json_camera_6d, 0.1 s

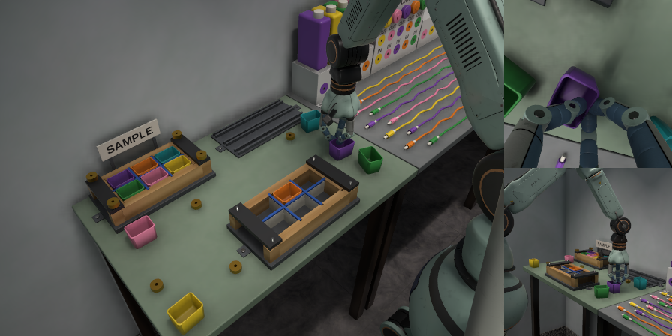R 224 -78 1075, 5 74 67, -51 -56 65, 1, tips 0 -10 147, 6 5 146, -6 5 146. Base. Camera 1496, -5 -74 -67
{"arm": {"position": [0.224, -0.078, 1.075], "rotation": [-0.857, 0.377, -0.352, -0.514, -0.559, 0.651], "gripper": 0.001, "thumb": [0.000, -0.010, 0.147], "index": [0.006, 0.005, 0.146], "middle": [-0.006, 0.005, 0.146]}, "base": [0.000, 0.000, 0.000]}

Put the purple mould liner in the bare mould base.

{"arm": {"position": [0.223, -0.081, 1.073], "rotation": [-0.857, 0.377, -0.352, -0.514, -0.559, 0.651], "gripper": 0.001, "thumb": [0.000, 0.004, 0.139], "index": [-0.009, -0.005, 0.136], "middle": [0.009, -0.005, 0.136]}, "base": [0.000, 0.000, 0.000]}
